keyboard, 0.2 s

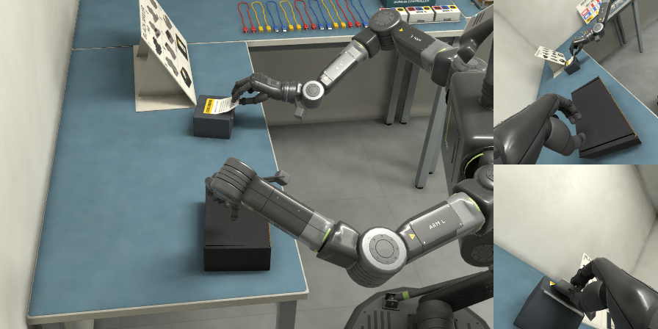R -15 1071 1577, -81 58 9, -57 -82 6, 0, tips 15 42 123, 23 53 125, 6 53 124, -9 40 59, -21 39 53. L -20 999 1038, -1 100 6, 18 6 -98, 24, tips 15 -27 124, 24 -67 125, 6 -67 125, -10 -40 66, -22 -39 60. Base. Camera 1175, 1 64 77, 100 -1 0

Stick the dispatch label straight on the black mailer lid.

R> a6 r19 w1 ring 0 1 -2 little 0 1 -1 L> a1 s1
